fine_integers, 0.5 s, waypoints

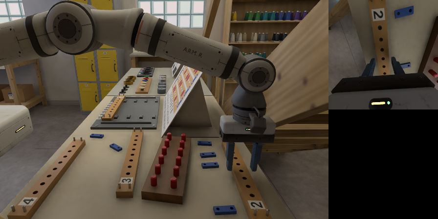R 813 -50 33, 1 0 -100, -100 4 -1, 47. Camera 636 -512 348, -2 94 -35, 100 2 -1
81270,-5014,3288,-21677,22655,-35,4659

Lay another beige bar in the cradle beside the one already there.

81199,-5045,2038,-21683,22653,-29,4659
